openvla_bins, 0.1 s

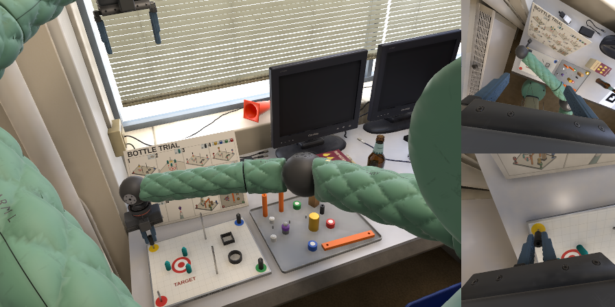R -269 285 1069, 9 84 54, 94 -25 23, 15. L -238 -270 782, 10 84 54, 88 -32 34, 110. Base. Camera 1585, -10 -84 -54

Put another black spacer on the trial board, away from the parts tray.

128 129 129 128 128 128 16 128 128 128 128 128 128 255 128 128 128
